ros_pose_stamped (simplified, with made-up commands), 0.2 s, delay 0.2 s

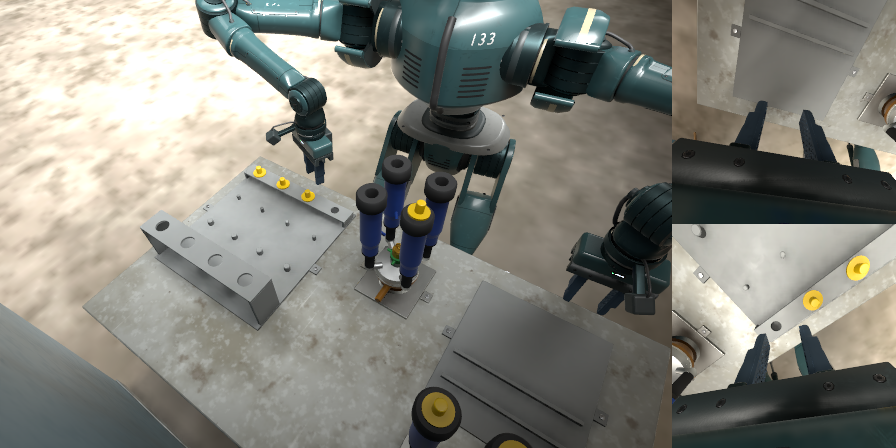R 296 -225 884, 1 -2 -100, -50 -86 1, 37. L 416 367 950, 1 0 -100, -4 -100 0, 40. Base. Camera 868 186 1537, -54 -34 -77, -48 88 -5
right_pose: {position: {x: 0.2958, y: -0.2247, z: 0.8837}, orientation: {x: 0.965, y: -0.261, z: 0.009, w: 0.006}}
right_gripper: {position: 0.0369}
left_pose: {position: {x: 0.4161, y: 0.3667, z: 0.9497}, orientation: {x: 1.000, y: -0.018, z: 0.006, w: 0.000}}
left_gripper: {position: 0.0399}
base: {forward: 0.0000, left: 0.0000, turn_left: 0.000}

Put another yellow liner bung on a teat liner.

right_pose: {position: {x: 0.2724, y: -0.2724, z: 0.8187}, orientation: {x: 0.965, y: -0.261, z: 0.003, w: 0.005}}
right_gripper: {position: 0.0364}
base: {forward: -0.0001, left: 0.0000, turn_left: 0.000}
